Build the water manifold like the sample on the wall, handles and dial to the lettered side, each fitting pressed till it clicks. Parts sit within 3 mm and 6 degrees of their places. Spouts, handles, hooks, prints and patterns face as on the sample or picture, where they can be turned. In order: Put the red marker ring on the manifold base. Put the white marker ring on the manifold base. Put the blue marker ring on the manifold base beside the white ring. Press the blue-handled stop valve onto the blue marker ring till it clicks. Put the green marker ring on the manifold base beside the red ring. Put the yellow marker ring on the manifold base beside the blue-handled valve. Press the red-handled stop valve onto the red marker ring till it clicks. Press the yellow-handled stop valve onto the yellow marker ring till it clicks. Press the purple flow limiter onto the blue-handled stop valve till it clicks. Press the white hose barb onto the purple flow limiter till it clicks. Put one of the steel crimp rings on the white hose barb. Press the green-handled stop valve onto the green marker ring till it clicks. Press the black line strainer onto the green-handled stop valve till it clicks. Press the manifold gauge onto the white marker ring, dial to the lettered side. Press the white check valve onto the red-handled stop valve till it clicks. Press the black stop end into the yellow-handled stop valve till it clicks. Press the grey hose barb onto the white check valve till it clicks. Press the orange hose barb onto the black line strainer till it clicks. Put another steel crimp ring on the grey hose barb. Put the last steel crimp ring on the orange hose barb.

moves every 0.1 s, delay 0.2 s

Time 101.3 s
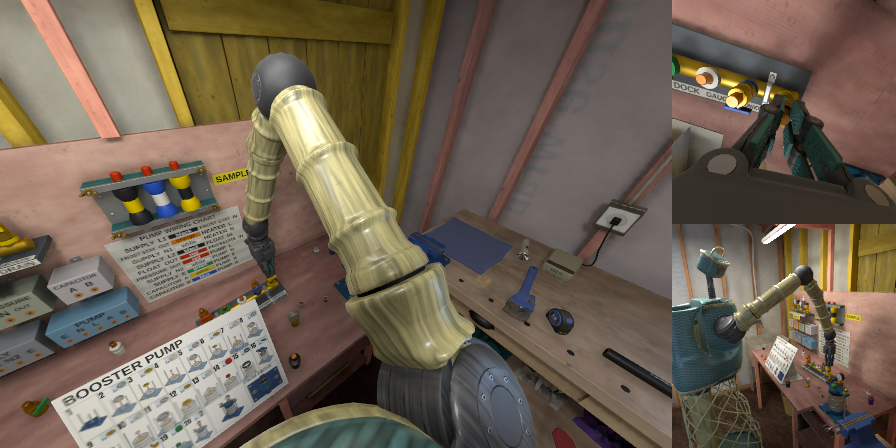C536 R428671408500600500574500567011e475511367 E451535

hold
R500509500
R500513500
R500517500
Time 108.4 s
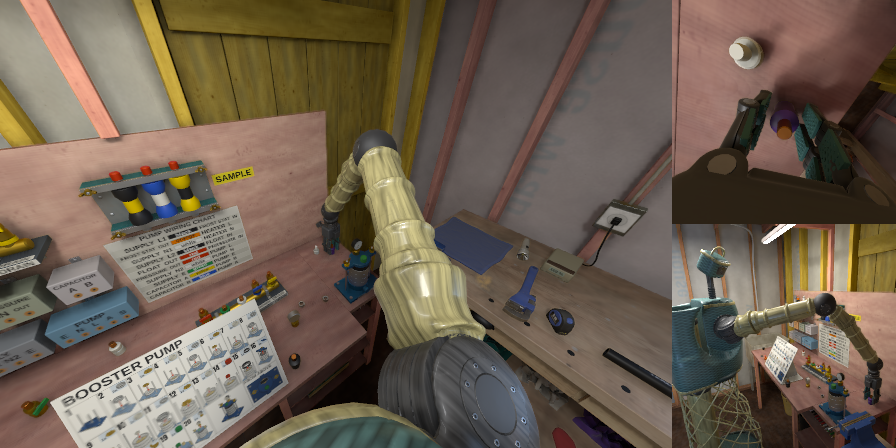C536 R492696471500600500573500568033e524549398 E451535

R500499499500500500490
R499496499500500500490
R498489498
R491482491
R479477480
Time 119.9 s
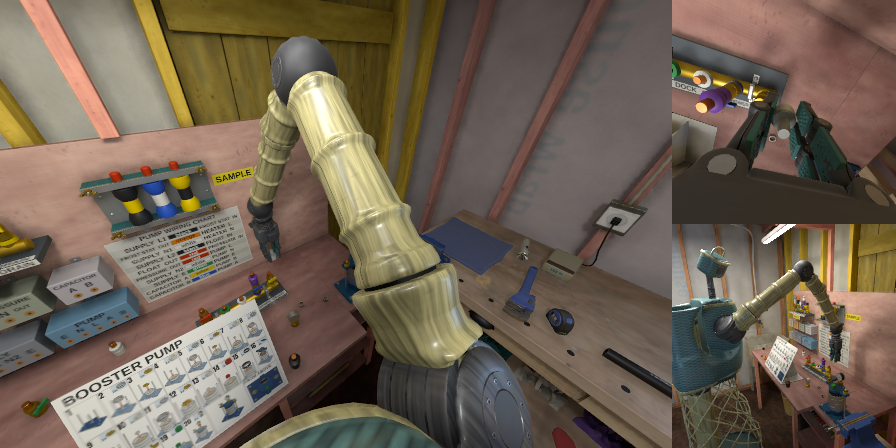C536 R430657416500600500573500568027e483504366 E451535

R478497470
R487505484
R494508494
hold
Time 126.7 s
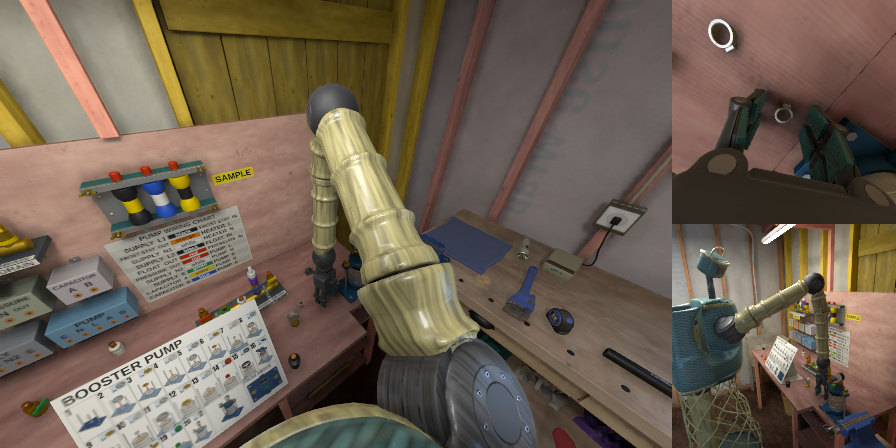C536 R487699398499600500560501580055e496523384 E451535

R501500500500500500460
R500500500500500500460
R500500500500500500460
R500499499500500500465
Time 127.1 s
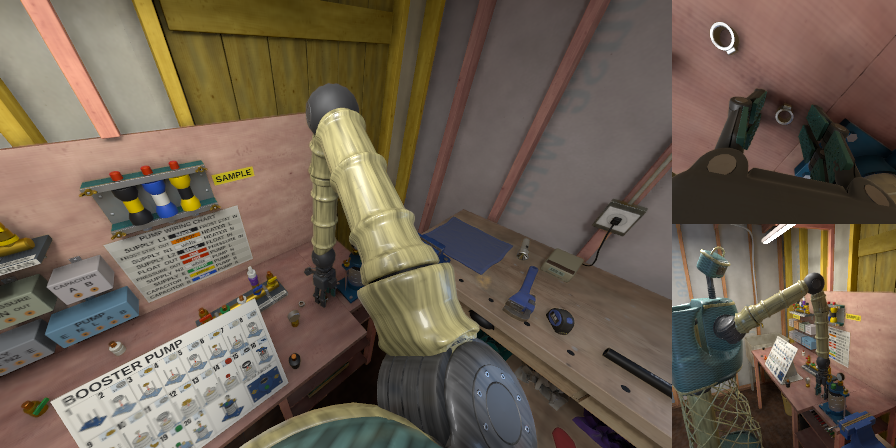C536 R486699398499600500560500580053e497523384 E451535

hold
hold
R499497500
R499493500
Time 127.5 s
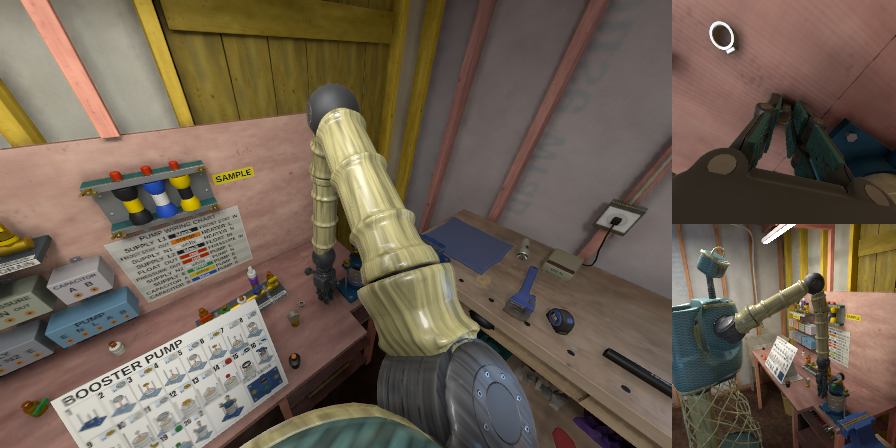C536 R486699398499600500560501580018e497523384 E451535

R495485499
R486477499500498500500
R476472499500490499500
R469469500500479499500
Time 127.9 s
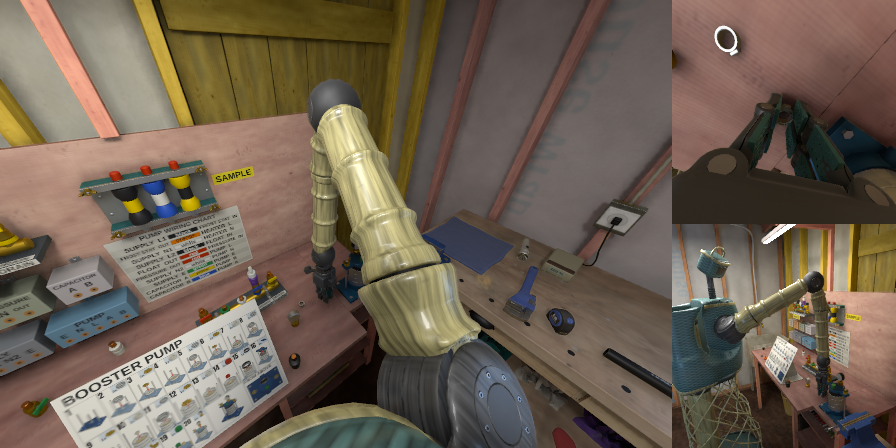C536 R486696398499600500560501580018e498520382 E451535

R466468500500468500500e510478489
R465468500500459501500e520482494
R466469500500454500500e526487499
R465470499499452500500e531493503
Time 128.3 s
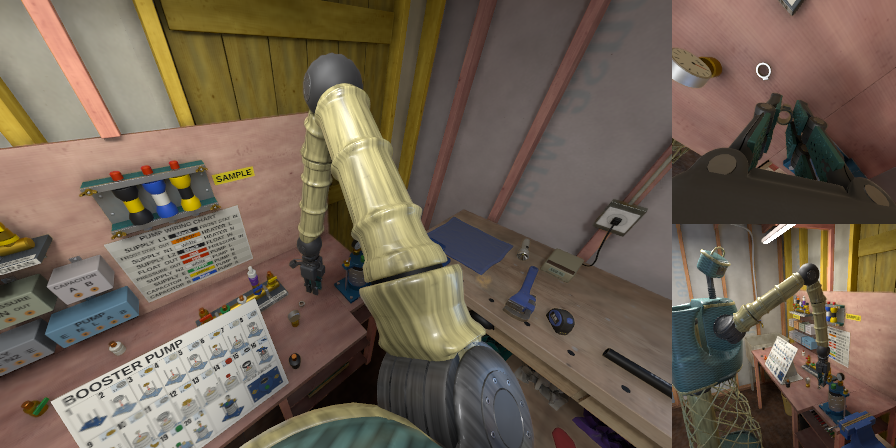C536 R473683398500600500533500594018e499510377 E451535

R463471499499452500500e532499506
R463471500499452501500e530503508
R463471500499452501500e527507509
R463472499500452501500e522510510
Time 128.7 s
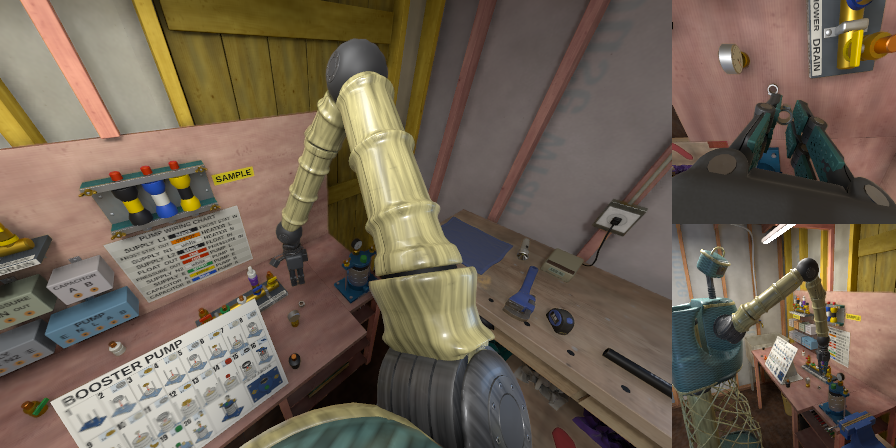C536 R457669397501600500461500592018e510506377 E451535

R462473500500452500500e516512510
R461473500499452500500
R461475499499452500500
R460476499499452501500
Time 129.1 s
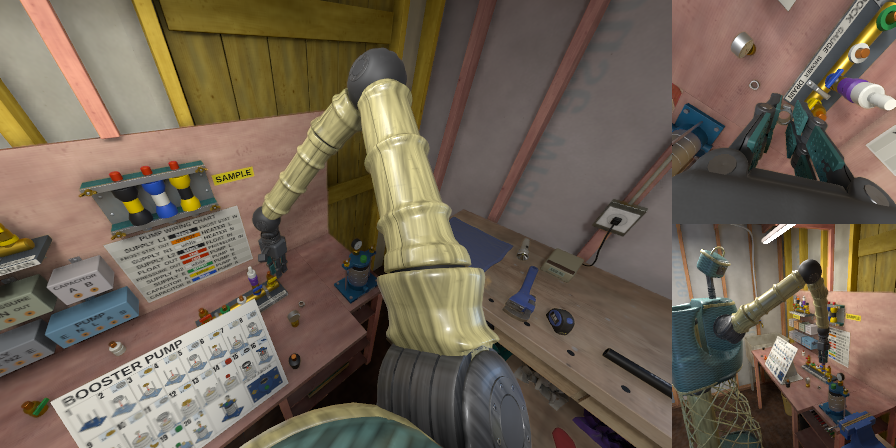C536 R441656397501600501409500542018e519510381 E451535

R461480499499453501500
R464486499500455500500e489517509
R472496499500462500500
R484505500499474501500
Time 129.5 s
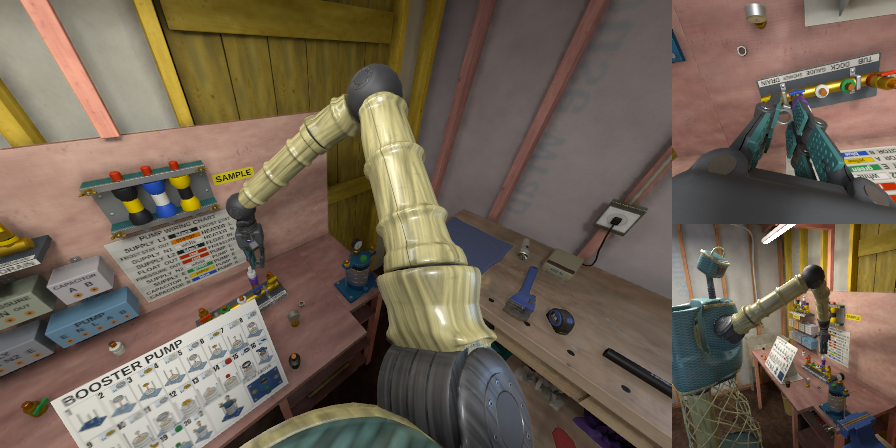C536 R424646397501600500405501470018e518516384 E451535

R494507500500486501500
R499503499500494501500
hold
hold
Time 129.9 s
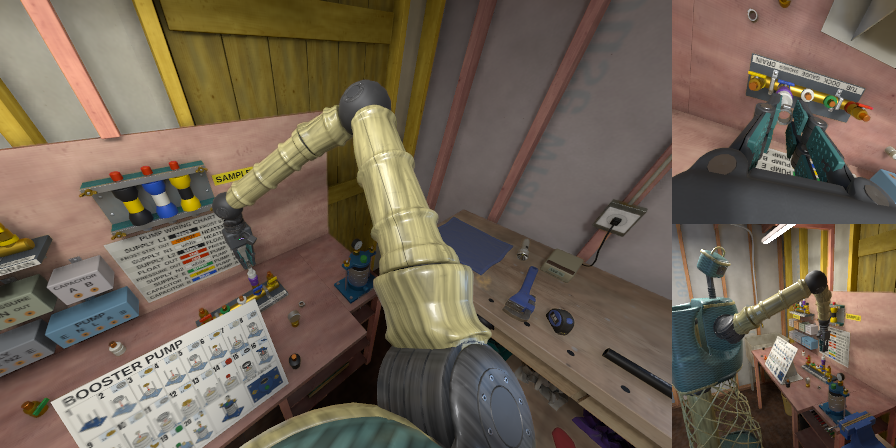C536 R416646397501600500425501434018e515522387 E451535

hold
hold
hold
R500500500
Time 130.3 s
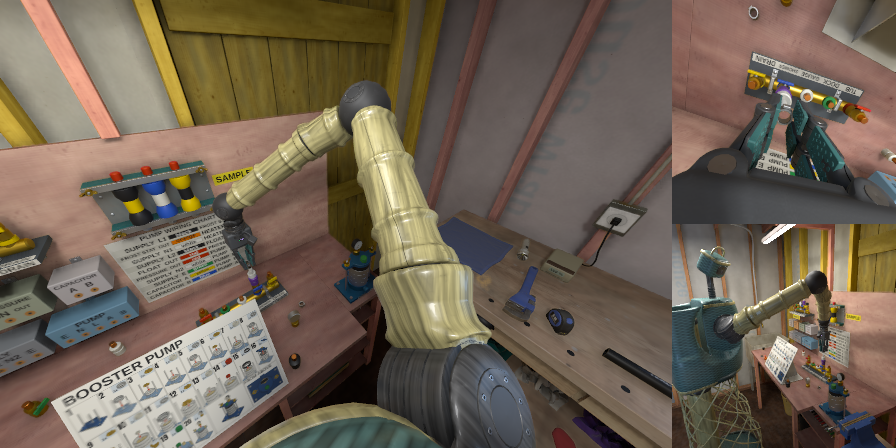C536 R416646397500600500426500432018e515522387 E451535

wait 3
R502503499
R503506499
R502507500
R500506500
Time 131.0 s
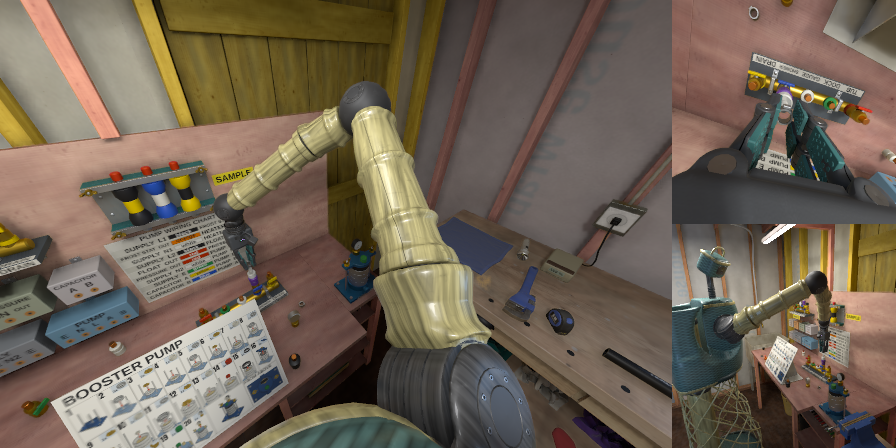C536 R416648397500600500426500433018e515522387 E451535

R500505499
R499506499
R499508499
R499509500
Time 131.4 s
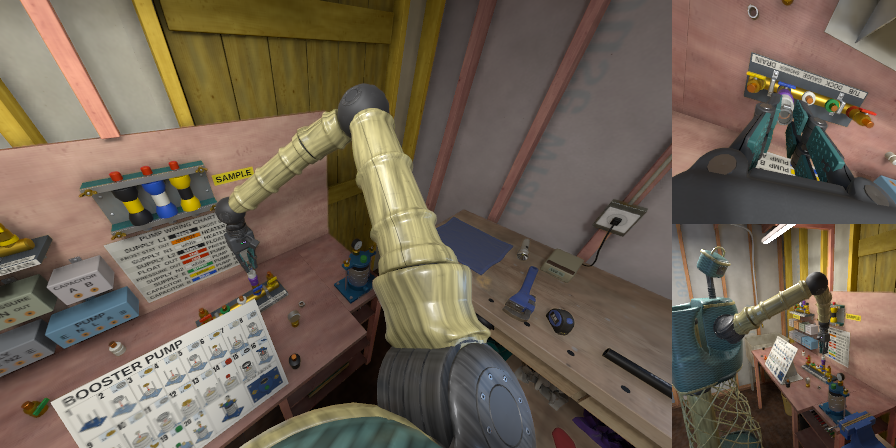C536 R416650397500600500426500433018e514523388 E451535

R499510500
R499510499
R499507499
R500504499
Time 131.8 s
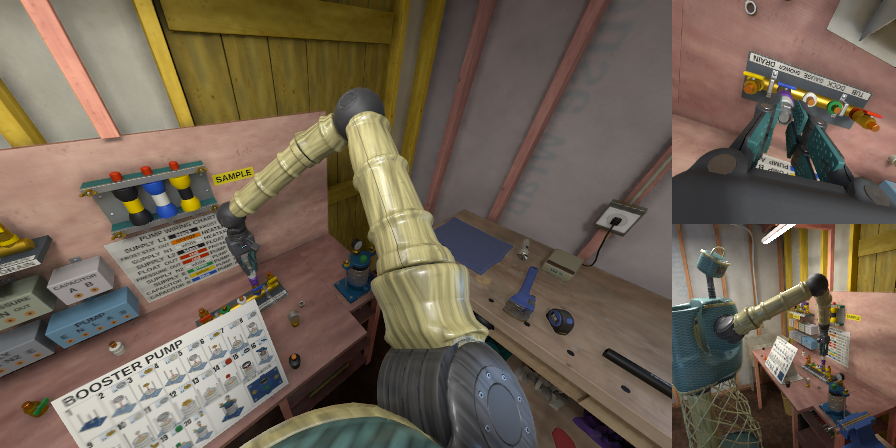C536 R416655397500600500426500433018e512525388 E451535

hold
hold
R500502500
hold
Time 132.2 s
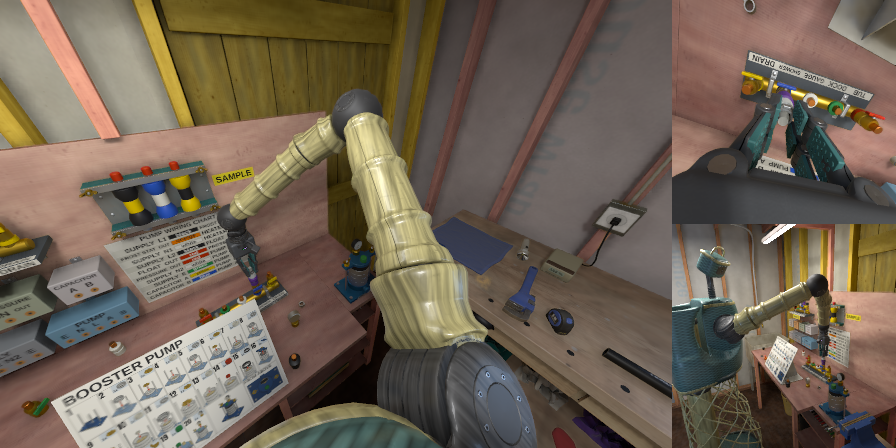C536 R416656397500600500426500433018e511526389 E451535

R500502500500500500538
hold
hold
hold
hold
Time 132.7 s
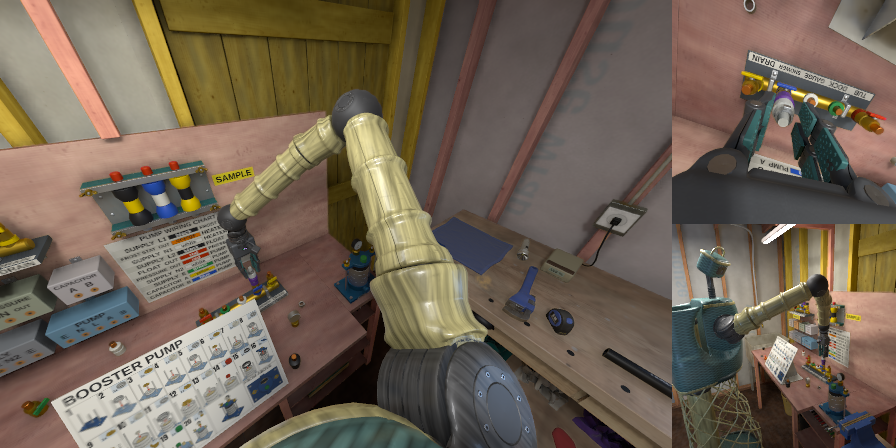C536 R416657397500600500426500432046e511526389 E451535

hold
R500498499
R500494499
R500488498
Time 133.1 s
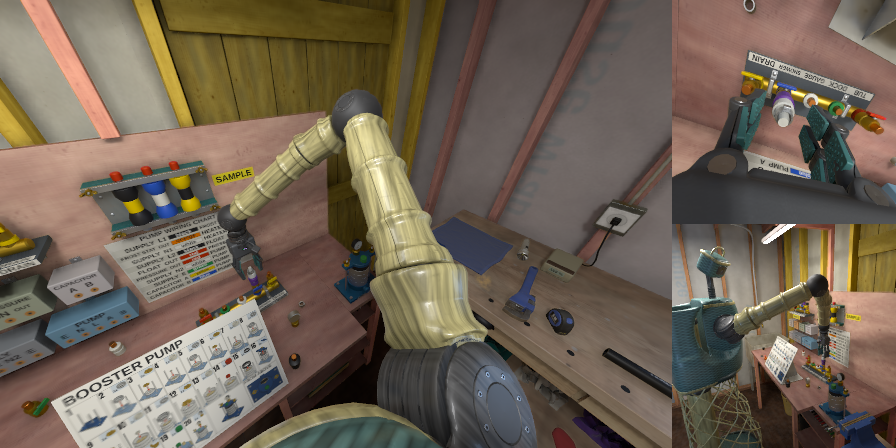C536 R416657397500600500426500432056e511526389 E451535

R502478494e510491497
R506471488e515486495
R510472481e516483493
R512478476e515483493
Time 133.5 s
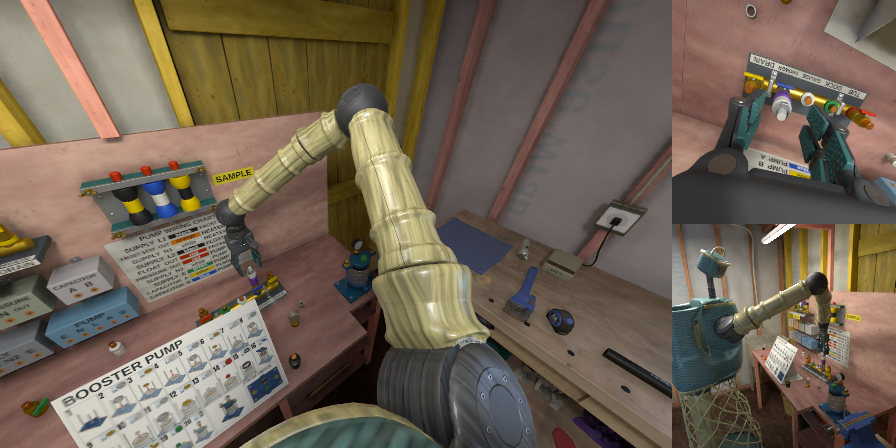C536 R417650396500600500426500432056e514523388 E451535

R510488480e510489495
R506495487e505494497
R503499494e501499499
hold
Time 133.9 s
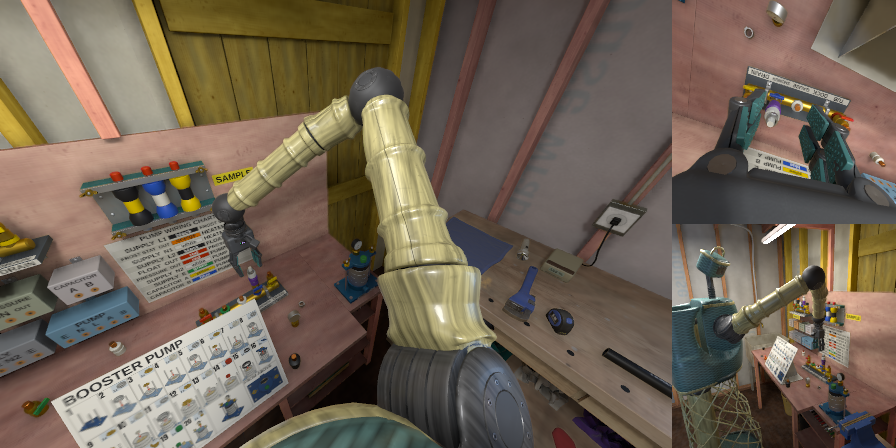C536 R421642387500600501426500432056e520516385 E451535

hold
B500500501
B500500510
B500500527
R498500499 B500500544
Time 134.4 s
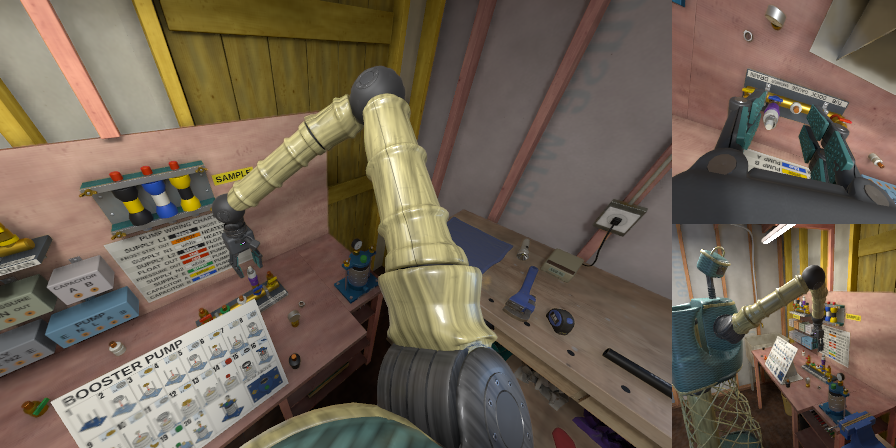C536 R422641386500600500426500432056e520516385 E451535

R496500498 B500500554
R497500498 B500500555
B500500547
B500500532
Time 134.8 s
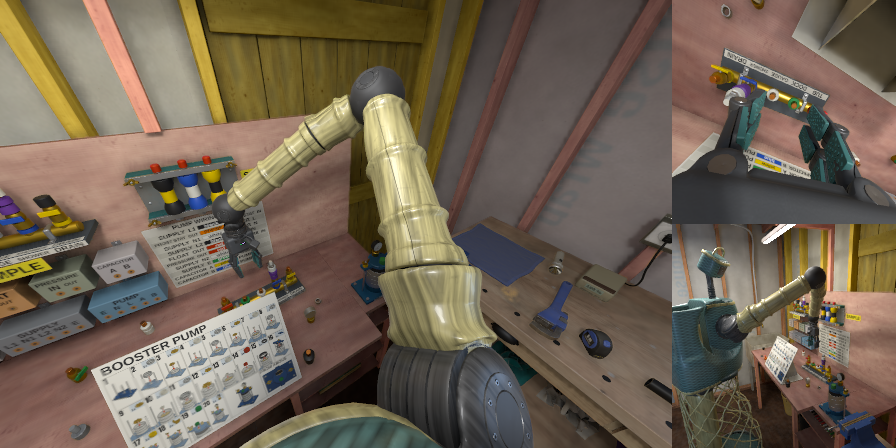C536 R421642386500600500426500432056e520516384 E451535

R502499500500500500500 B500500514
R503500501
hold
hold
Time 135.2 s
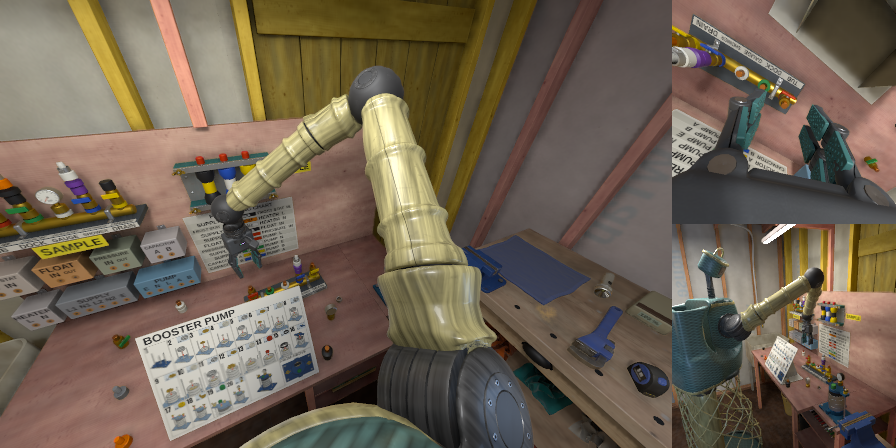C536 R421642386501600500426501432056e520516385 E451535

R499499499
hold
hold
hold
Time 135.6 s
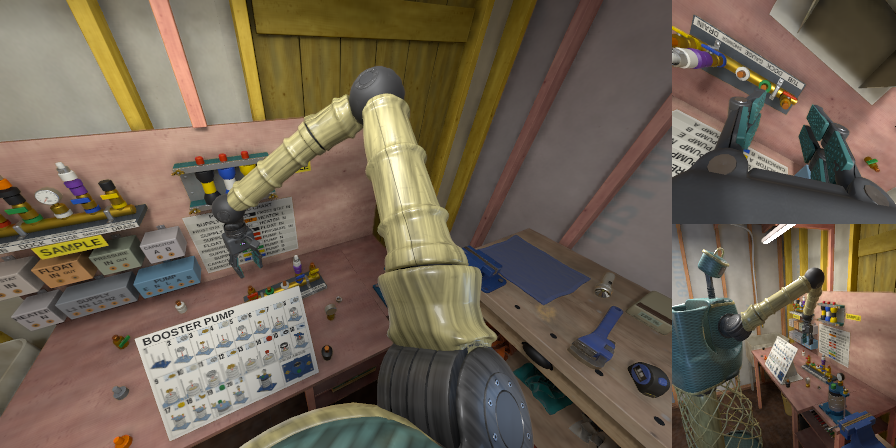C536 R422642386500600500426500432056e520516385 E451535

hold
hold
R493499497500505500500
R485499494500511500500
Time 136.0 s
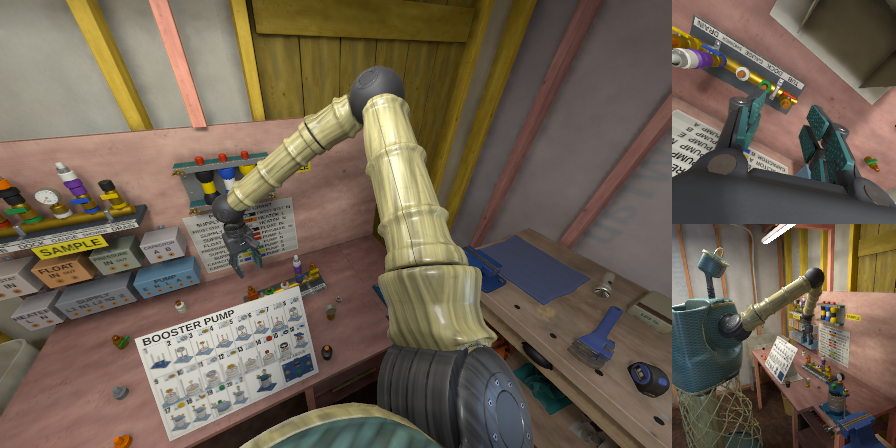C536 R422642386500600500426500432056e520516385 E451535

R472503490500520500500
R459508486501528500500
R448513482501533500500
R442516480501534500500e433503481
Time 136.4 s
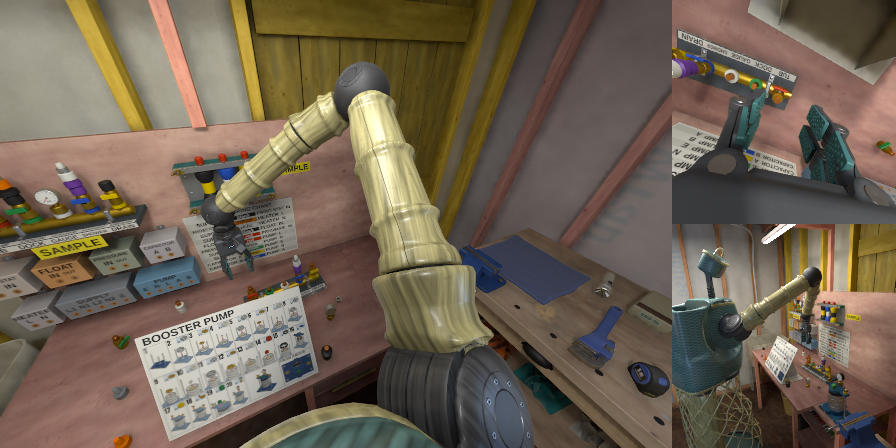C536 R412642383500600500413500451056e512514382 E451535

R440517480501534500500
R440517480501535501500
R440518480501535501500
R441519479501534501500
